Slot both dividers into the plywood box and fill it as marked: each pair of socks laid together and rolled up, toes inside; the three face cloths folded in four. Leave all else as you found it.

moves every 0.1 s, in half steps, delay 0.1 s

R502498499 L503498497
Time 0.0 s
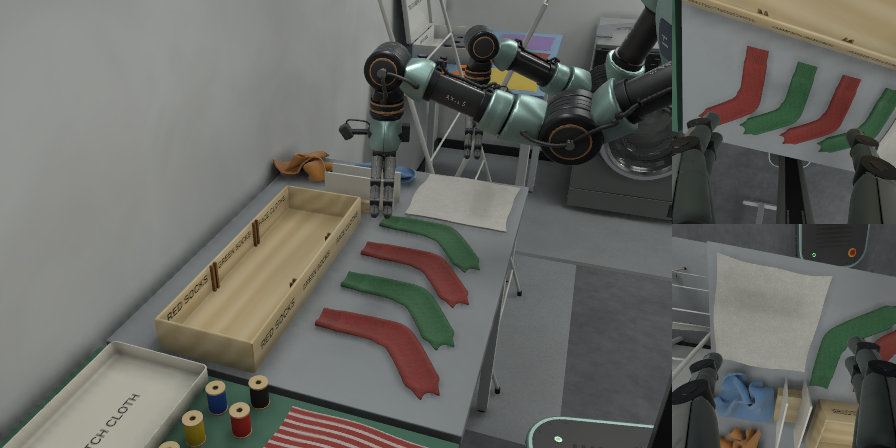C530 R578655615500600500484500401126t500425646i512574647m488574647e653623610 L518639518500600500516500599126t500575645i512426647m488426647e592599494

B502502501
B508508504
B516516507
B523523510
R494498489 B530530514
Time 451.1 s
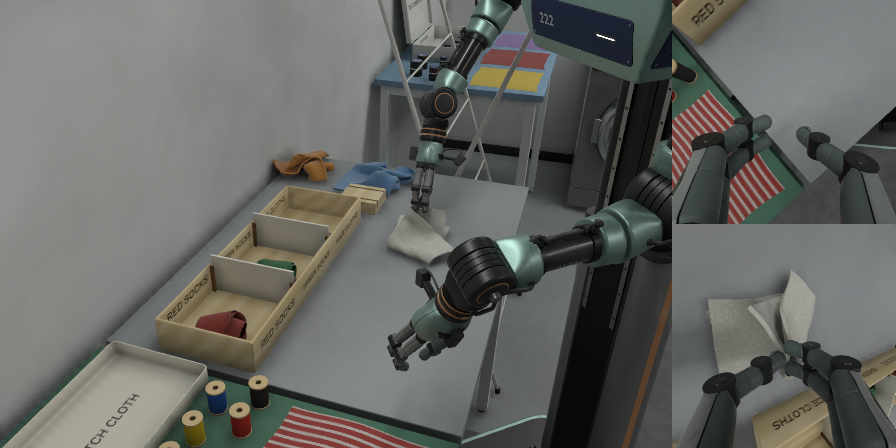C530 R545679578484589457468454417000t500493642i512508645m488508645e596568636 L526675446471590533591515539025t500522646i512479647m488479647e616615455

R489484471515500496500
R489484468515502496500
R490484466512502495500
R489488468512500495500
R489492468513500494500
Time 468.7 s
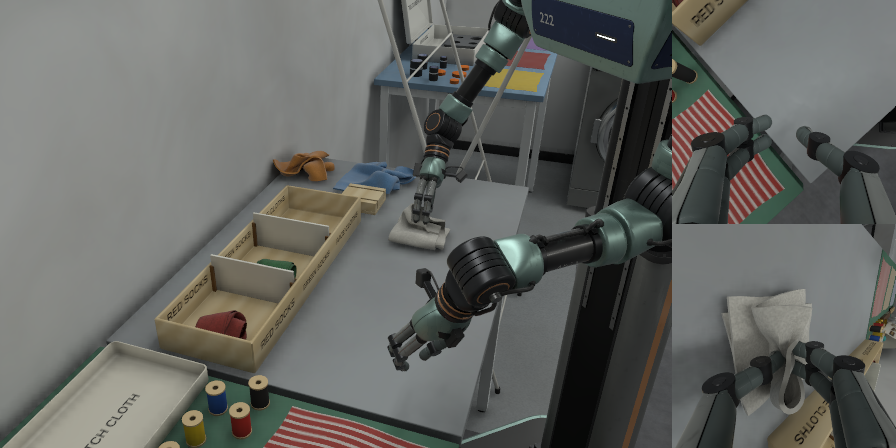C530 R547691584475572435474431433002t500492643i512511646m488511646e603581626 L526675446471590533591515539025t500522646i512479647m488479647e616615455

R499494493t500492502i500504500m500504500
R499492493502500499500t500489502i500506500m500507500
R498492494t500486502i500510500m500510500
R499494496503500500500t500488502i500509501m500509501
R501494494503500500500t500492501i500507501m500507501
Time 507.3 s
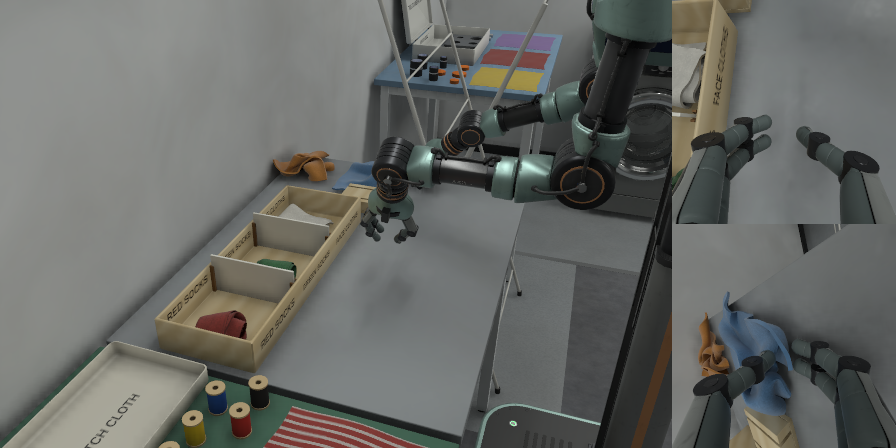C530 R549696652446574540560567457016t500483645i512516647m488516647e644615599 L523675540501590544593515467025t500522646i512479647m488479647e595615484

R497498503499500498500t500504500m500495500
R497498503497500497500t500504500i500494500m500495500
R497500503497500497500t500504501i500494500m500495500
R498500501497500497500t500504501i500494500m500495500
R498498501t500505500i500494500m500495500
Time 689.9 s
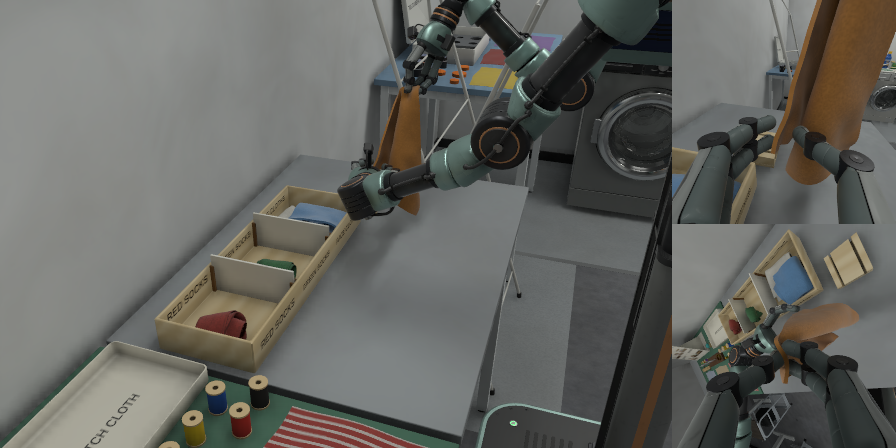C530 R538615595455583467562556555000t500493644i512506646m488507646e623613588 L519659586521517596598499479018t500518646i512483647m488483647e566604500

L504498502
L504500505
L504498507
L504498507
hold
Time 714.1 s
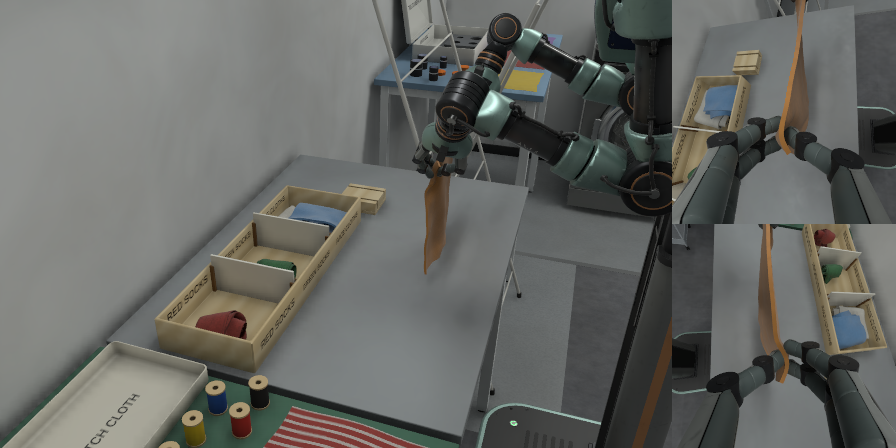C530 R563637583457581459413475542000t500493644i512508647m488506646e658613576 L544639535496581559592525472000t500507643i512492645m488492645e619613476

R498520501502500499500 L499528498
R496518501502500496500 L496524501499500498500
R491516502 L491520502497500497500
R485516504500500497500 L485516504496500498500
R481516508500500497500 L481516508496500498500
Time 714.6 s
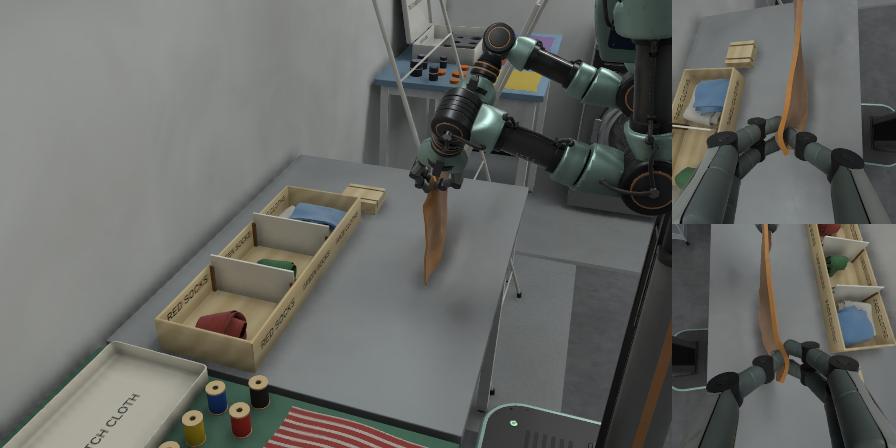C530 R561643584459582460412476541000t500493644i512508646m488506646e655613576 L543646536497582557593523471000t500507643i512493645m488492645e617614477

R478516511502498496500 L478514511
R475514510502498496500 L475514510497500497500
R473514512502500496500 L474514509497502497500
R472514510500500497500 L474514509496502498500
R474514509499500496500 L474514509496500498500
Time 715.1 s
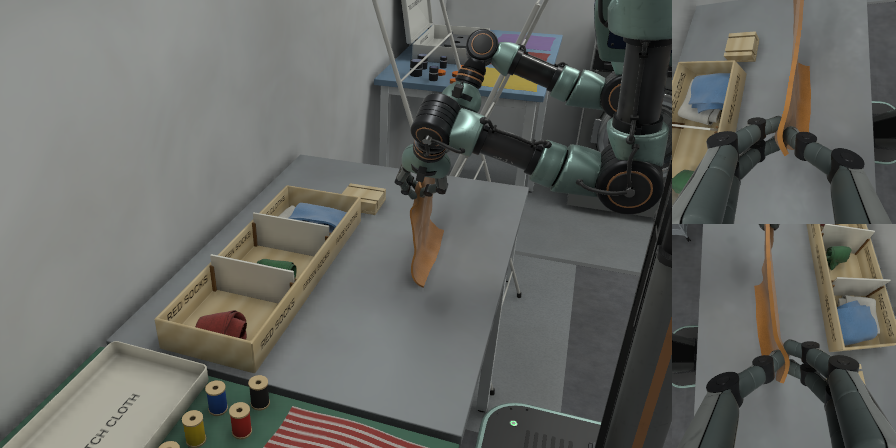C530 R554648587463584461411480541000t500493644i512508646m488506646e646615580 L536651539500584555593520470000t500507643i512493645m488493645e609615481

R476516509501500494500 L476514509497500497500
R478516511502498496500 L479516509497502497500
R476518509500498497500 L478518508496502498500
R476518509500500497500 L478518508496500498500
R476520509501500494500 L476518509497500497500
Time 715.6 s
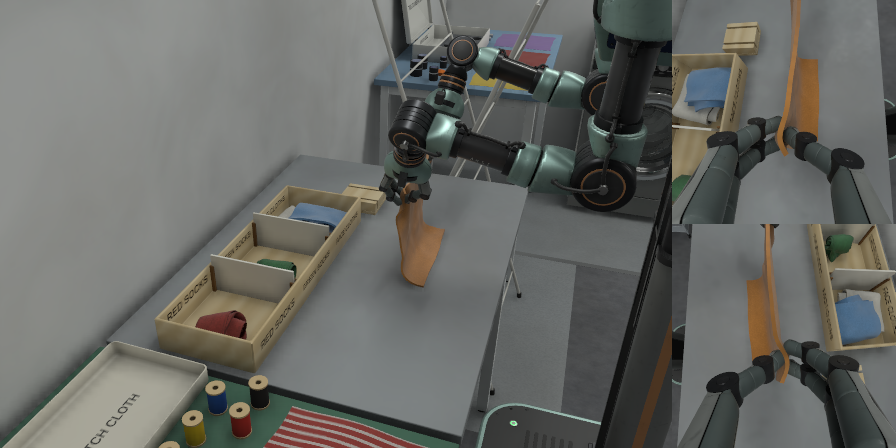C530 R547653589467585460410484540000t500493644i512508646m488506646e638615584 L529656541503586552593516468000t500507643i512493645m488493645e601615484

R478520511 L476520509497500497500
R476520509501498494500 L476522509496502495500
R476520509 L478520508
R476520509499500496500 L478518508497500497500
R478518511501500494500 L478518508497500497500
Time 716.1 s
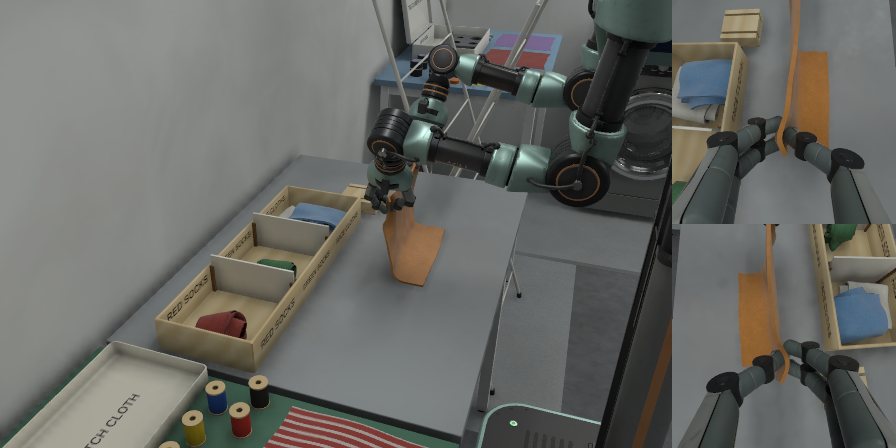C530 R540659592471587460409488539000t500493645i512508646m488506646e630614588 L522662544506587549594512467000t500507643i512493645m488493645e592614487

R478516511 L478516511497500497500
R476516509500498497500 L478516508497500497500
R478514508500498497500 L478514508496502498500
R476512509500500497500 L476512509496502498500
R475512510500500497500 L475510510497500497500
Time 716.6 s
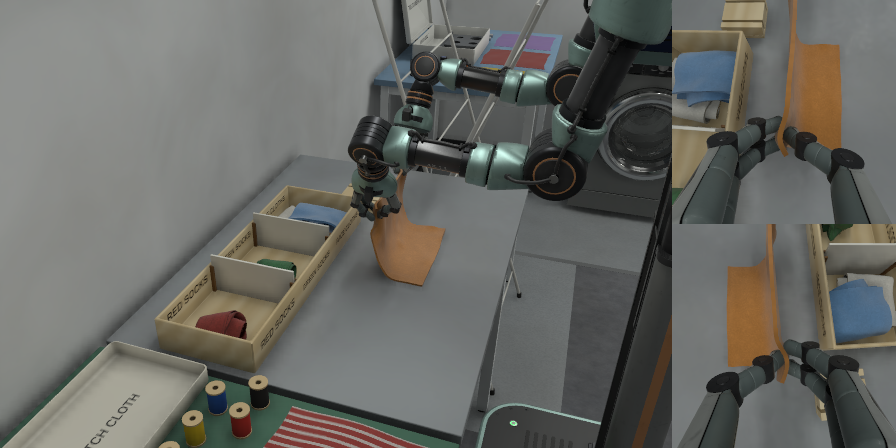C530 R533664595475588459408492538000t500493645i512508646m488506646e622612591 L515667547509588546594508466000t500507643i512493645m488493645e583612490

R473510512500500497500 L475510510
R472510510502500496500 L472510510499500498500
R472510510502498496500 L472510510497502497500
R472510510500498497500 L474508509
R476508509499500498500 L478508508497500500500
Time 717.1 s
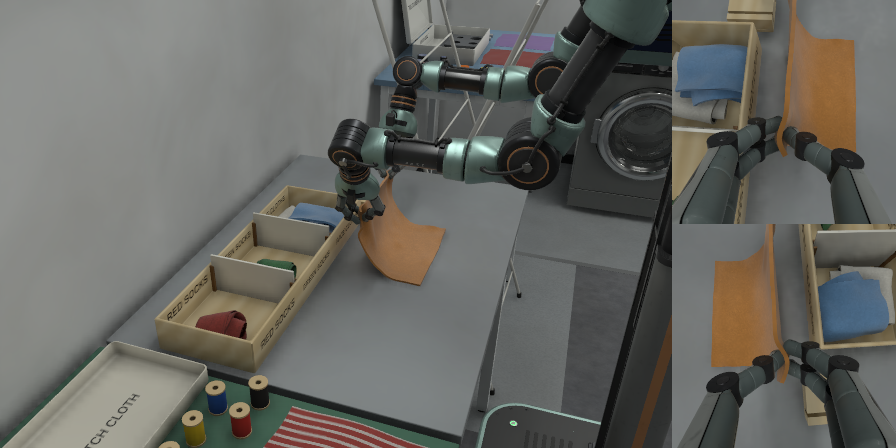C530 R526667597479589460407495537000t500493645i512507646m488506646e614609594 L508670549512589545594505465000t500507643i512493645m488493645e575609493

R481504508499500498500 L482506507497500500500
R487502506 L487502506499500498500
R493500504502500499500 L493500504
R498500501
hold
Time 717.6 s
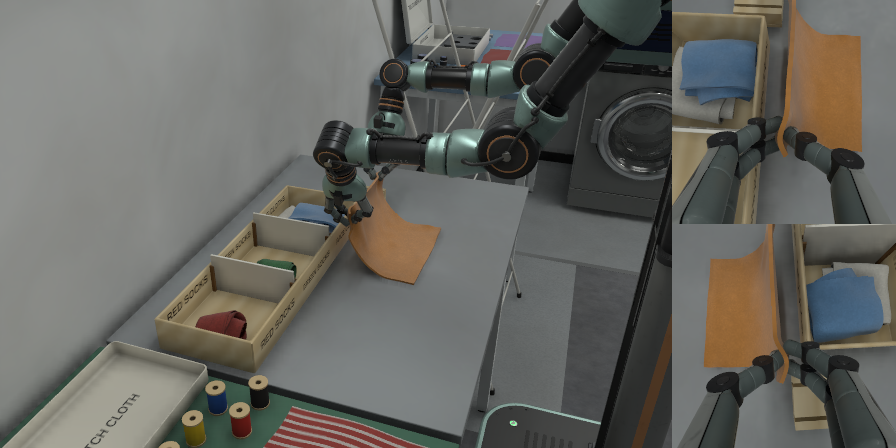C530 R521669600481589459407497537000t500493645i512507646m488506646e607606598 L503672551513589543594503465000t500507643i512493645m488493645e568606495

hold
hold
L502498499
hold
hold
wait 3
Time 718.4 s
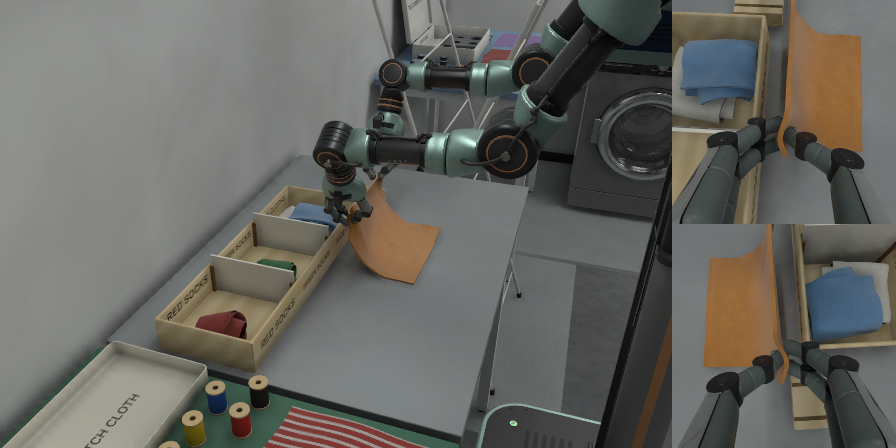C530 R520669600480589459407497537000t500493645i512507646m488506646e607606598 L503672551513589544594503465000t500507643i512493645m488493645e568606495

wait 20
R504500499 L503500497
R506502498 L503502497
R509506495500500503500 L506508495501500502500
R509510492 L508510494501500504500
R512512493503502503500 L511512494501500504500
R514510491503502503500 L511512494501498504500
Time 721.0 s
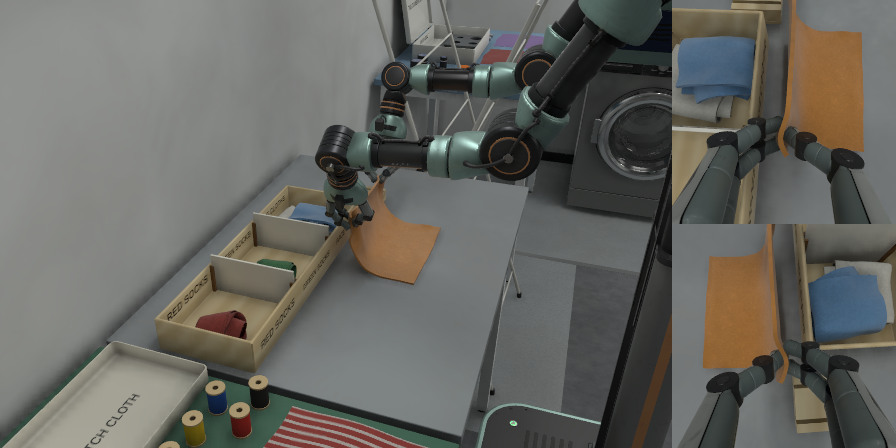C530 R522671599479589459407495537000t500493645i512507646m488506646e609607596 L504674550512589544593505465000t500507643i512493645m488493645e570607494

R515510490501500504500 L512512493503498503500
R516510492502500506500 L511510491504498505500
R518508490502502506500 L514506491502498506500
R521506488502502506500 L519506489502500506500
R525506487502502509500 L521504488504500507500
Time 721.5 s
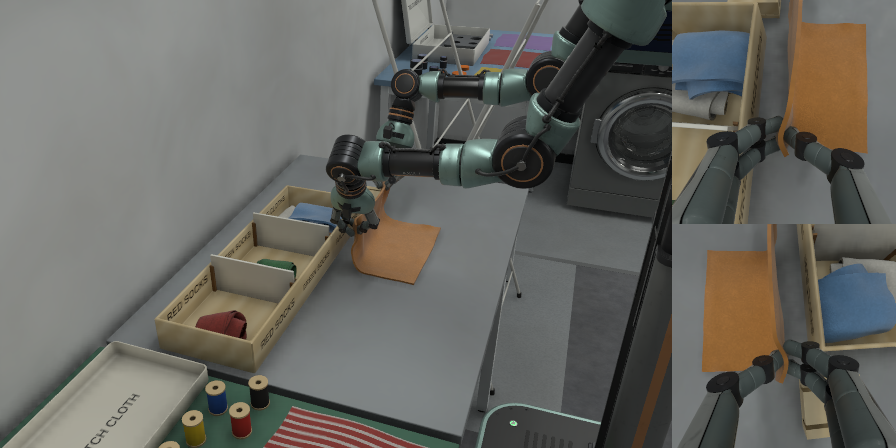C530 R525674596475589461408490538000t500493645i512507646m488506646e616610592 L507677549507589546594510466000t500507643i512493645m488493645e576610492

R528504487503502510500 L523504486505498509500
R530504486503502510500 L527504485506496511500
R531506484502502512500 L528504484506496511500
R531506484502502512500 L528506487506498511500
R531506487502502512500 L527506488506498511500
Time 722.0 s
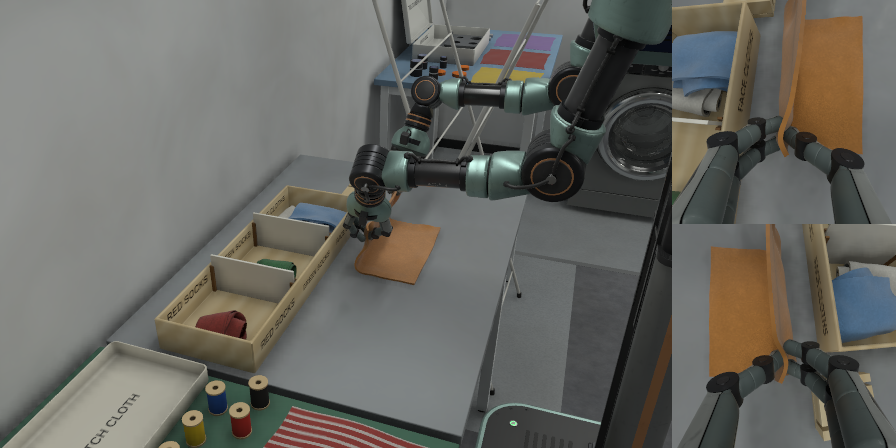C530 R532676593466587464410482540000t500493645i512508646m488506646e626613588 L513679545500587550593518469000t500507643i512493645m488493645e586613487

R529510489502504512500 L527508488506496511500
R529512489503504513500 L527510488506496511500
R531512487504504515500 L529512489507498512500
R531514487504504515500 L529512489507498512500
R534518488503502513500 L531514487506496513500
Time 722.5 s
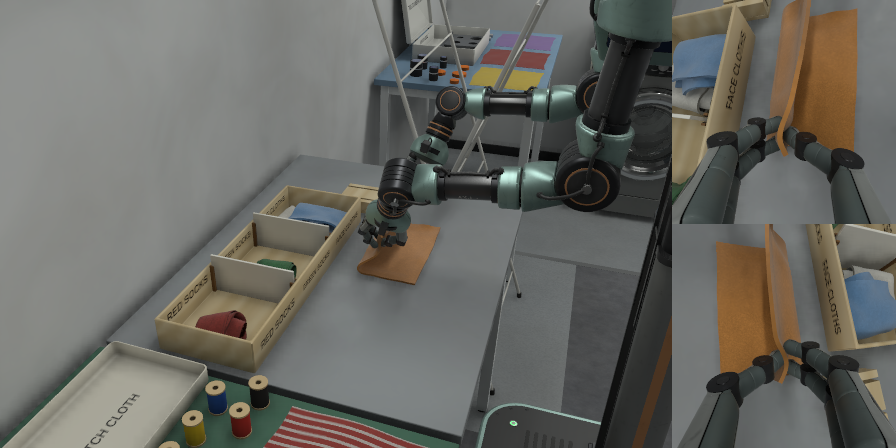C530 R539679590455583467414470542000t500493644i512508647m488506646e639615582 L519681543490583554592529473000t500507643i512493645m488493645e598615482

R529516489503502513500 L527514488506496513500
R526518491503504513500 L525516492507498512500
R524516491503504513500 L521514493506498511500
R521516493505502512500 L519514492505496509500
R518516493503502510500 L518512493506496511500
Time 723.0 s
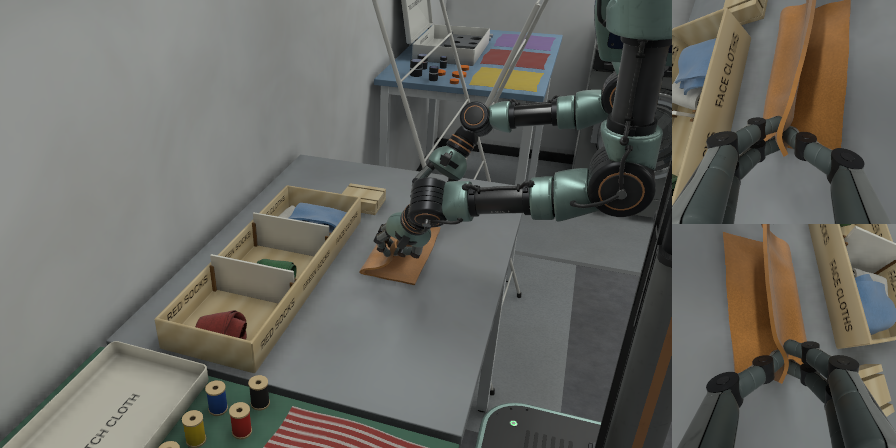C530 R547684587444578472420458543000t500493644i512508647m488506646e652614577 L526686540478578559588542478000t500507643i512493645m488492645e610615478

R518516493503502510500 L518514493505498512500
R518516493503504510500 L516514494503498510500
R516516494503504510500 L515512496505498509500
R516516494503502510500 L513514494505498509500
R512512495504502507500 L512512493502496509500
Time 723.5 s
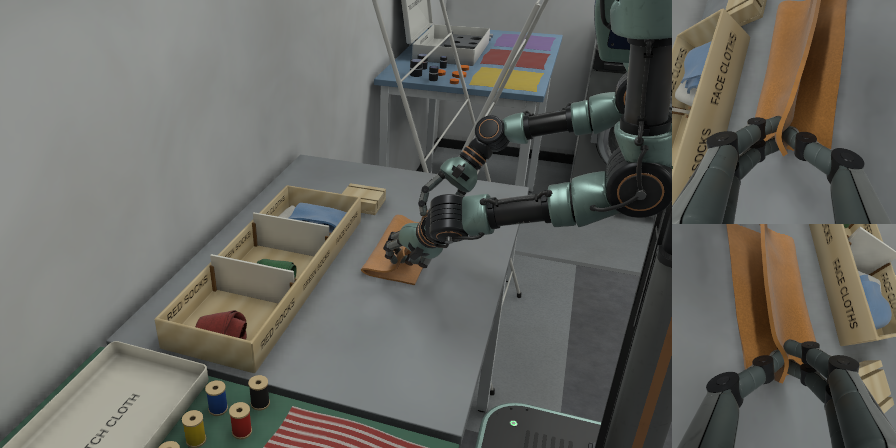C530 R551689585437573475425450544000t500493644i512508647m488506646e656613575 L530689539470573561585550481000t500507643i512493645m488492645e615614476

R512512495502502506500 L509510495502498506500
R507508496 L507506496501498504500
R504504499503500503500 L506502498
R503500500 L503500500501500502500
hold
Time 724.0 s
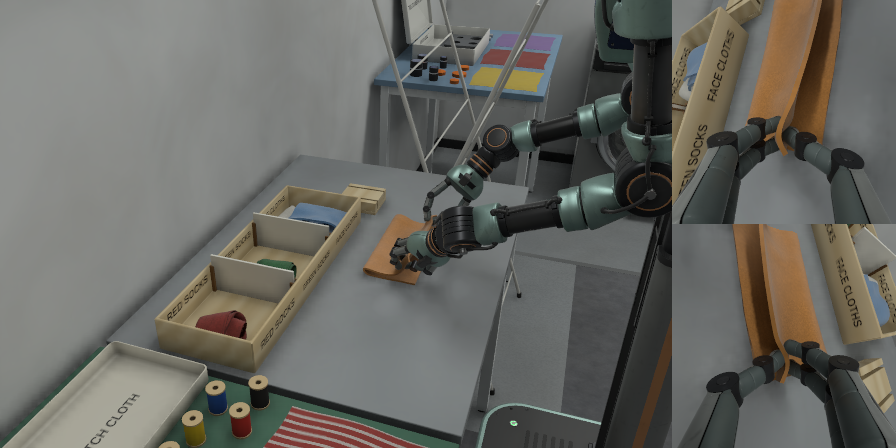C530 R553691585433570478428445543000t500493644i512508647m488506646e658613574 L532692538465571562582554484000t500507643i512492645m488492645e617614476

hold
L502498499
hold
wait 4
R500502500 L502502499t500491496i500508497
R500506500t500502499i500497498m500499499 L499504498i500507497m500506498
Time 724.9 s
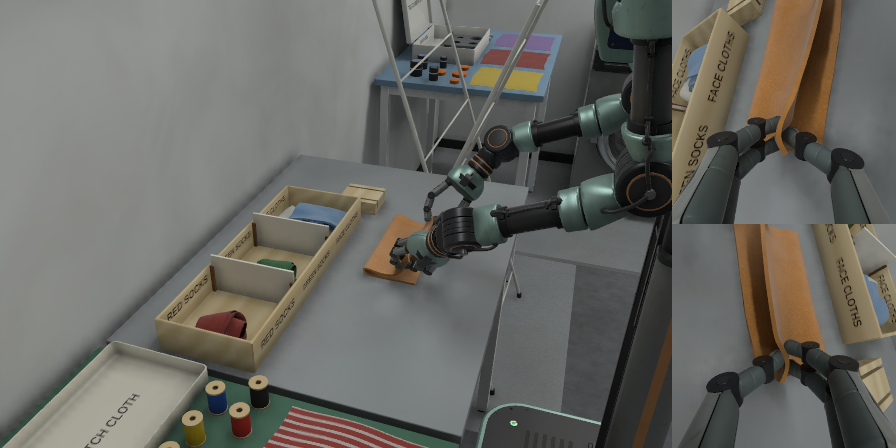C530 R553692585433570478428445543000t500493644i512508647m488506646e658613574 L532692538465570562582555484000t500507643i512492645m488492645e617614476

R498508501t500497500i500501499m500503500 L496504498t500495498i500505498m500504499
R497506503t500494501i500504500m500505501 L496502498t500503501i500498500m500498501
Rt500491501i500506500m500508500 L499502498t500508502i500494501m500494501
R501500502m500506501 L499500498t500509502i500493501m500493501
R498498501t500494500i500506500m500506500 Lt500509501i500492501m500492501
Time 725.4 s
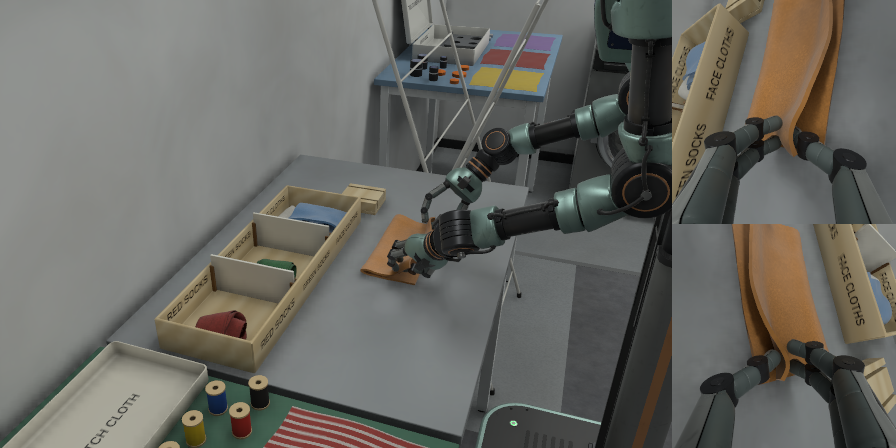C530 R552693585433570478428445543011t500485645i512513646m488513646e657613575 L530693537465570562582555484009t500513645i512488646m488488646e616614475

Rt500496500m500504500 L498496501m500495501
R500498500t500497500i500504500m500504500 Lm500496500
R500498503t500498500 L497496500t500502500i500498500
R502498506i500502500 L499498496
R505496509t500499500m500501500 L498498491i500498500m500498500
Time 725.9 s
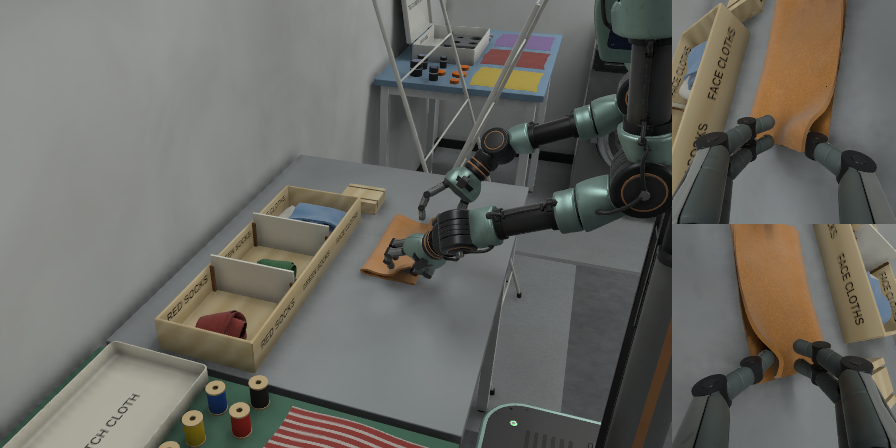C530 R552693586433570478428445543020t500481645i512518646m488518647e656613576 L530693537465570562582555484020t500519645i512482647m488482646e615614475

R507496515499500498500 L496498485499500498500t500501500i500499500m500499500
R509498521t500499500i500501500m500501500 L493496479t500501500i500499500m500499500
R512498527499500498500 L492496478499500498500
R512498527499500498500t500499500i500501500m500501500 L492498475499502498500t500501500i500499500m500499500
R512496527499500498500m500501500 L492498478500502497500
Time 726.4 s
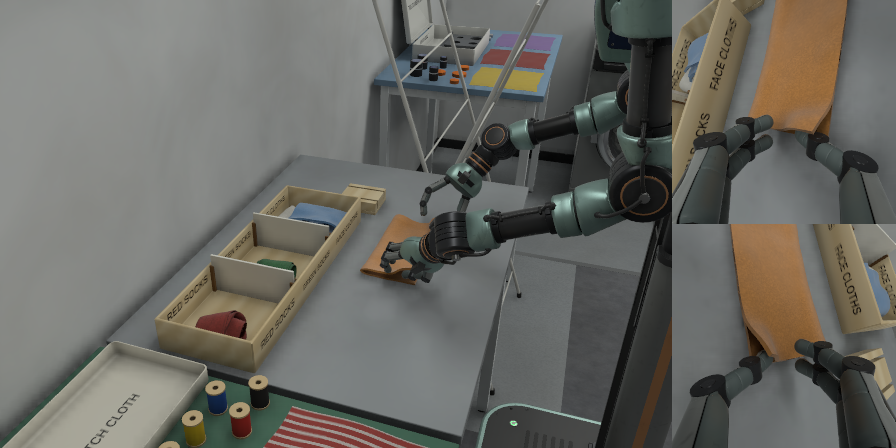C530 R554693592434571477428447544023t500480645i512519646m488519647e658614581 L528693532467571562583553483023t500520645i512481647m488481646e613614471

R511496522499498496500t500498500i500502500m500502500 L495496481499500496500t500501500i500499500m500499500
R511490517503496495500 L496490485496500495500i500499500
R513480513506496492500t500497500i500503500m500503500 L495484488496502495500t500502500i500498500m500498500
R519472507511494491500t500498500m500502500 L495478491494502492500
R522466505514490489500t500497500i500503500m500503500 L495472491492502491500
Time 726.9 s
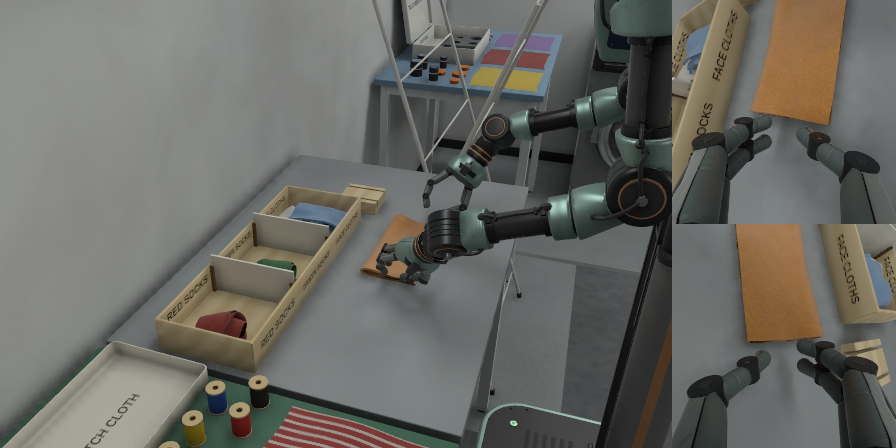C530 R557689596439576478423449539028t500477645i512522646m488522647e661613583 L526690528471575560585548480027t500522645i512479647m488479646e611614468

R525468505515488487500t500498500 L496468493492502491500
R526474507517488486500t500497500i500503500m500503500 L495466494492502491500t500501500i500499500m500499500
R528486508517488486500t500498500 L493466495492502491500
R525492511517486486500t500497500i500503500m500503500 L495466497492502491500m500499500
R526496512516482484500 L495466497492502491500
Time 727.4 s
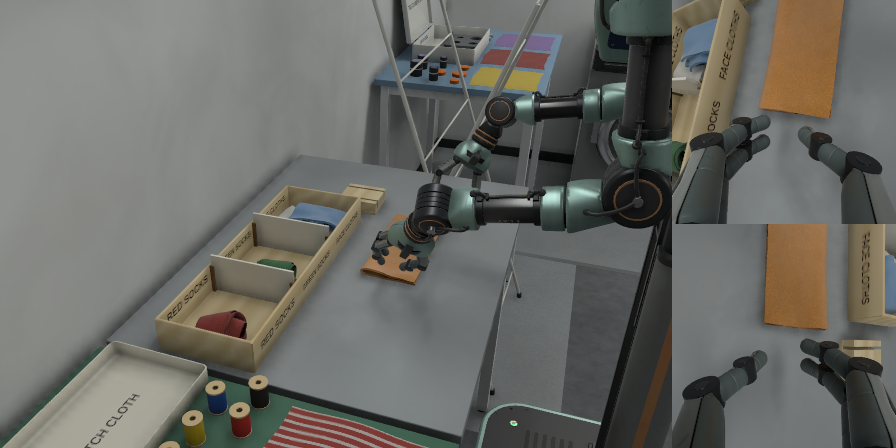C530 R564684598450585483414454523035t500474645i512525647m488525647e664612581 L525682527478581555588540476029t500523645i512478647m488478647e609614467

R529496513517480483500t500497500i500503500m500503500 L495468497492502491500
R531494516517480483500 L496474498495502494500
R534496516517478480500t500497500i500504500m500504500 L497482500496500495500
R534496516516476479500i500503500 L500490500
R531496516515474480500t500497500i500504500m500504500
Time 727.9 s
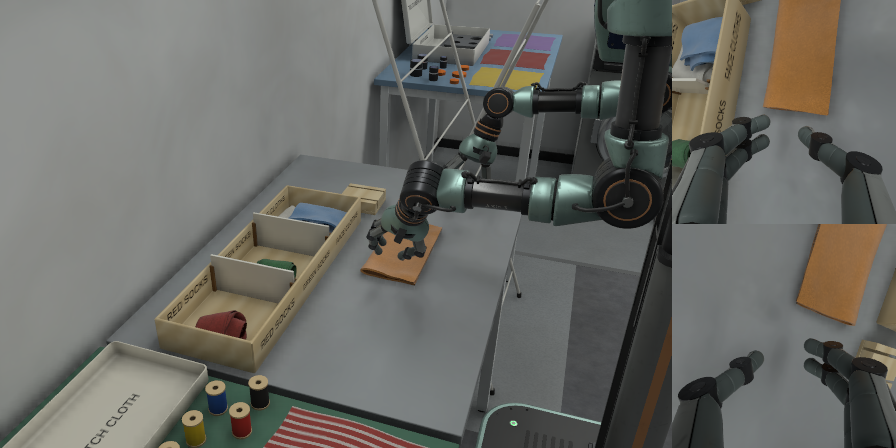C530 R573683603470595490405470496044t500469645i512530647m488530647e663612581 L523676526484585551591533473029t500524645i512478647m488477647e606614468

R530496517515474480500
R531496516513476479500t500496500i500503500m500503500
R531498516512476480500t500497500
R530498514510476481500t500497500i500503500m500503500
R527498514509478482500i500502500m500502500
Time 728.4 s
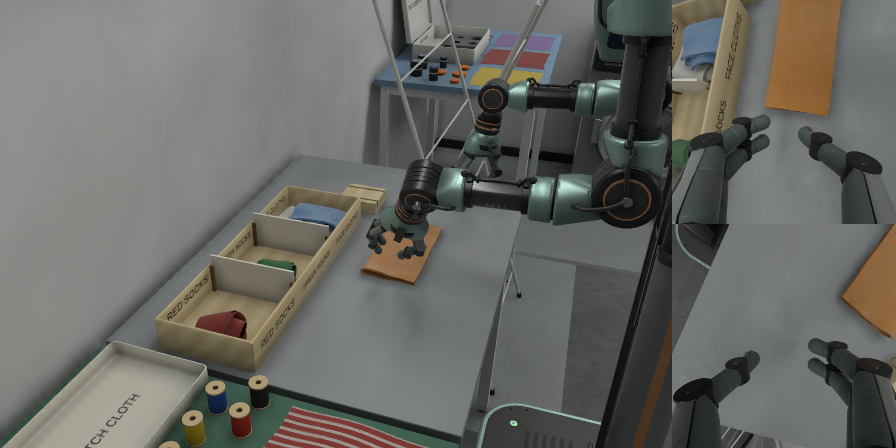C530 R581683608488599496405488473051t500465645i512533647m488533647e661613581 L523676526484585551591533473029t500524645i512478647m488477647e606614468

R523498512507482484500t500498500i500502500m500502500
R520498512506484485500
R518498509504486489500
R512498505504490492500
R510498502502494496500
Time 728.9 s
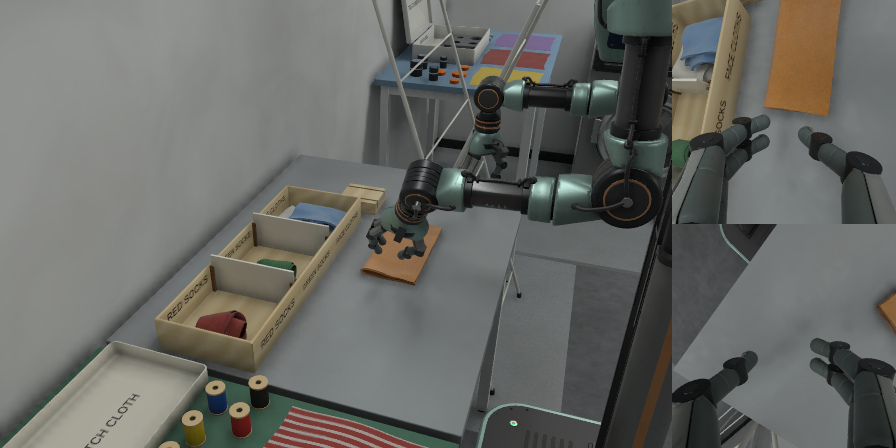C530 R587683611502600501410503457055t500463645i512535646m488535647e659613582 L523676526484585551591533473029t500524645i512478647m488477647e606614468

R506498501500498497500
hold
R500500500500500500500
hold
hold
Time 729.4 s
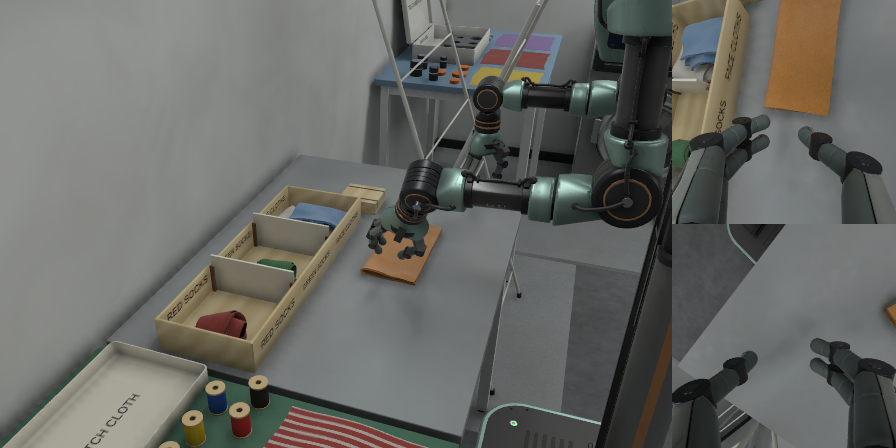C530 R587683611503600501410504456055t500463645i512535646m488535647e659614582 L523676526484585551591533473029t500524645i512478647m488477647e606614468

B501501506
B503502517
B505503529
B507505540
B509507550
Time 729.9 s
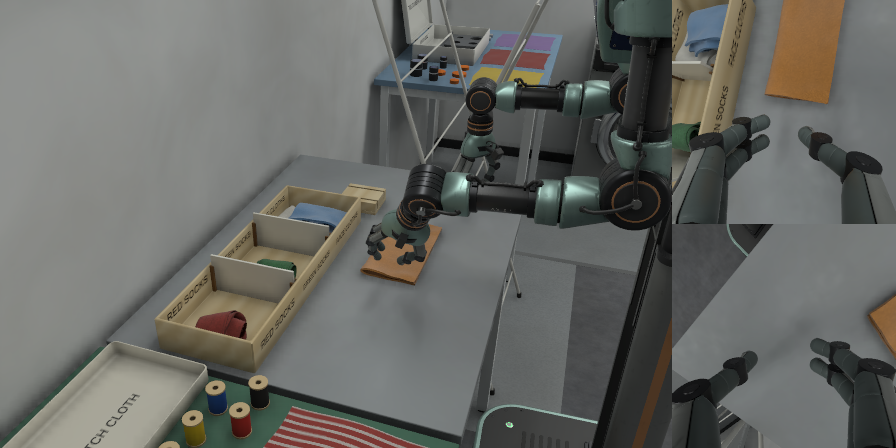C530 R580683608503600502413504451055t500463645i512535646m488535647e655614583 L522676519481585549592533479029t500524645i512478647m488477647e607614466

B511508559
B512508567
B512509572
B513510575
B513510576
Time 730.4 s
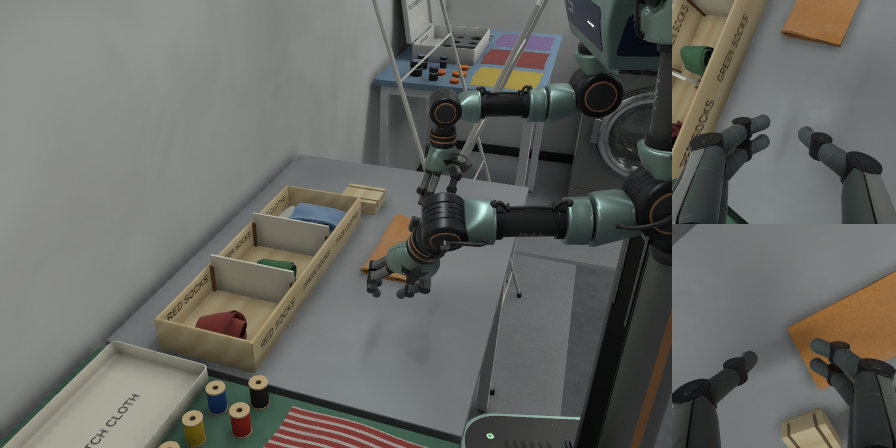C530 R552683586503600503430504429055t500463645i512535646m488535647e629614582 L520676484468585543594533505029t500524645i512478647m488477647e617614456

B513510576
B513510575
B512509571
B511508566
B510507557
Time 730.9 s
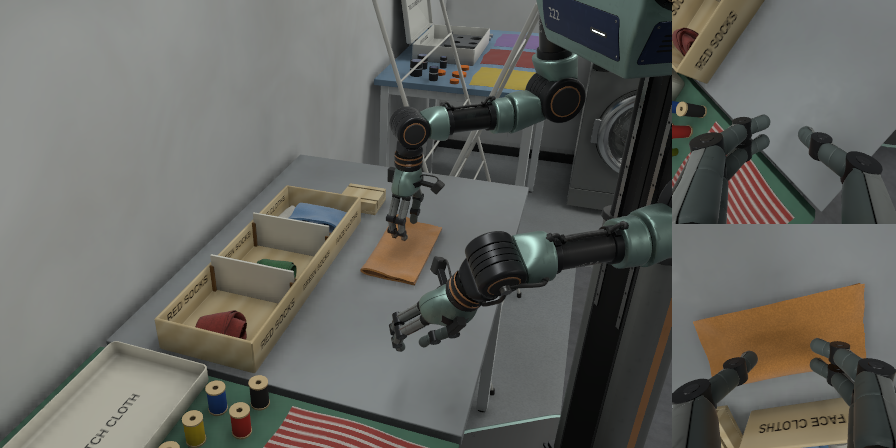C530 R533683559502600503450504414055t500463645i512535646m488535647e611614576 L527676453459585533590533528029t500524645i512478647m488477647e627614451

B509506549
B507505539
B504503526
B502502514
hold
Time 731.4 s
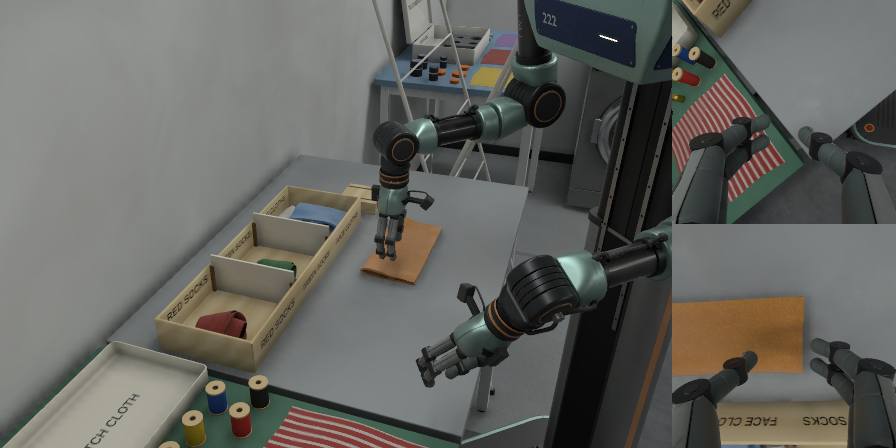C530 R525683542502600504463504407055t500463645i512535646m488535647e598614569 L535676436454585527585533541029t500524645i512478647m488477647e635614449

R503498503
hold
hold
hold
hold
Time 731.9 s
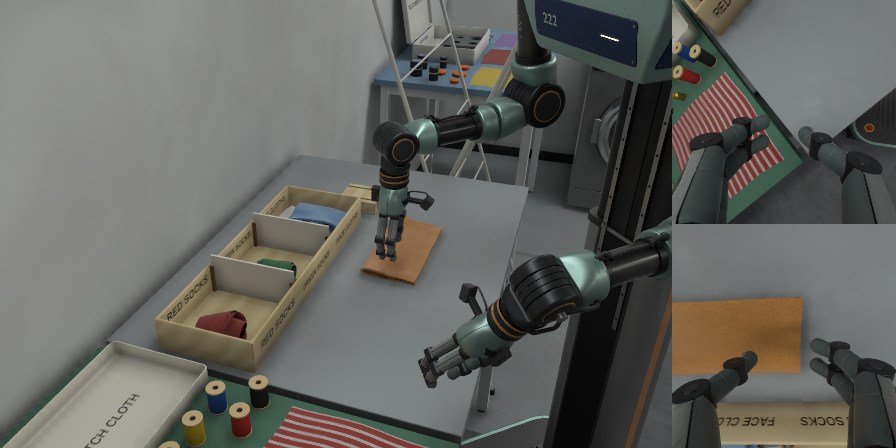C530 R525683542501600503463504407055t500463645i512535646m488535647e598614568 L536676436454585527585533542029t500524645i512478647m488477647e636614449

hold
hold
R501516502t500499500i500501500m500501500
R501536502i500502500
R501548502503498500500
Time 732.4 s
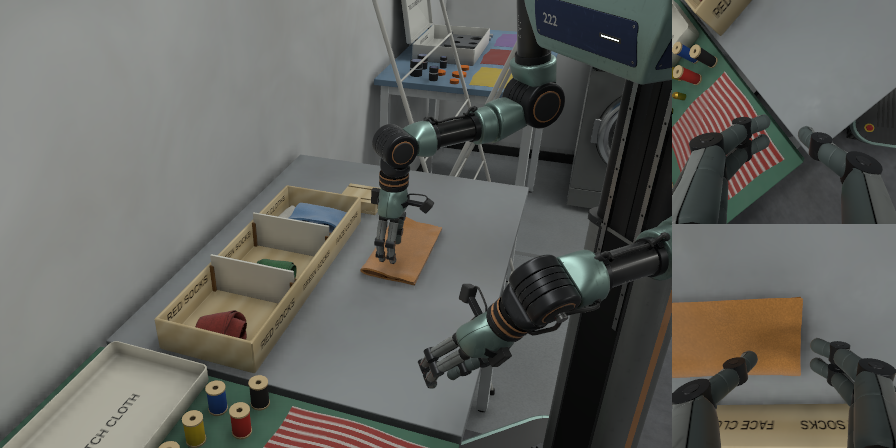C530 R525686542502600503463504407055t500463645i512536646m488536647e597614568 L536676436454585527585533542029t500524645i512478647m488477647e636614449

R501548502t500499500i500501500m500501500
R503536500
R503524500500500500500
R501516502
R501510502
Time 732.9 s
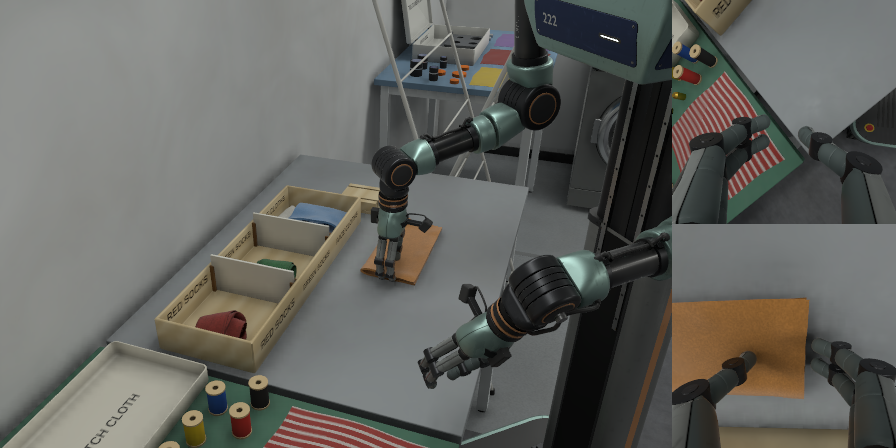C530 R525696542502600505464505407057t500462645i512537646m488536647e595614567 L536676436454585527585533542029t500524645i512478647m488477647e636614449

R503506500
R503504500t500501500i500499500m500499500
R501502502502500499500
Rt500503500i500497500m500498500
R503500503t500504500i500497500m500496500
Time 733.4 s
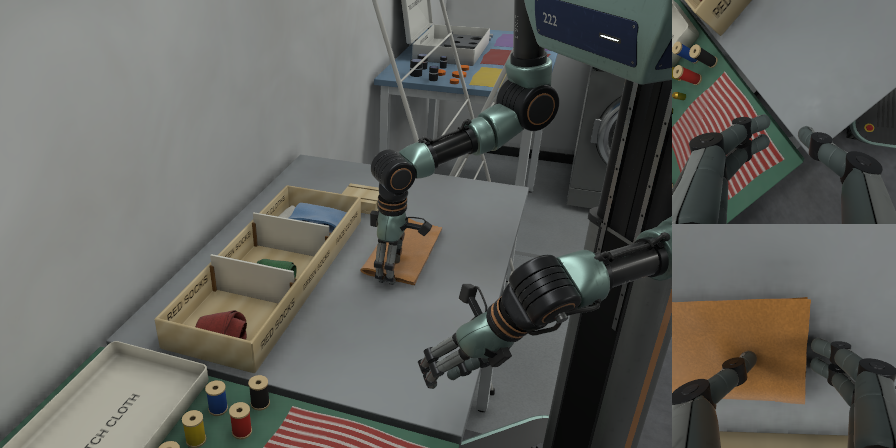C530 R525697542502600506464506407056t500463645i512536646m488536647e594614567 L536676436454585527585533542029t500524645i512478647m488477647e636614449

R504500505501500502500t500503500i500497500
R505500506t500503500
R505500506502500499500t500510499i500492499m500493499
R504500507t500516497i500488498m500488498
R504500507t500517496i500486497m500486497
